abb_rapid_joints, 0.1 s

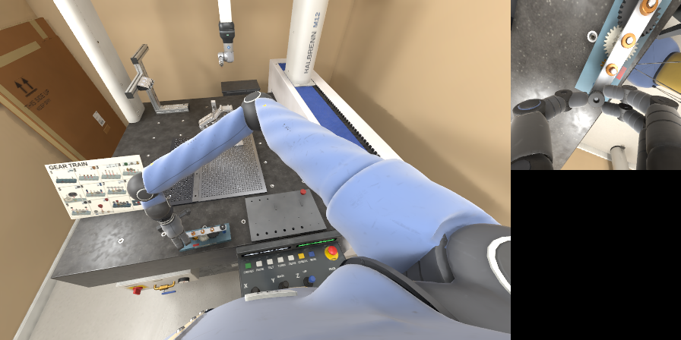R joints 81 -2 -111 102 -71 -14 -6, 524 207 66, 1 0 -100, -94 -34 -1, 20, tips 0 -23 158, 15 20 160, -15 20 160. Torso joints 922. Base. Camera 133 -24 872, 63 -19 -75, -28 -96 0
MoveAbsJ [81.0,-1.8,-111.0,101.8,-71.5,-13.8,-6.4], vmax, fine, tool0;
g_MoveTo 20.3;
Set_thumb [0.0,-22.6,158.1];
Set_index [15.2,20.2,159.8];
Set_middle [-15.2,20.3,159.8];
Set_torso [921.5];
Set_base [0.0,0.0,0.0];

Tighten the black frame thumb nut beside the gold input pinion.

MoveAbsJ [82.4,-2.2,-112.5,102.1,-69.5,-12.7,-23.5], vmax, fine, tool0;
g_MoveTo 11.7;
Set_thumb [0.0,-16.4,155.6];
Set_index [15.2,15.4,157.8];
Set_middle [-15.2,15.5,157.8];
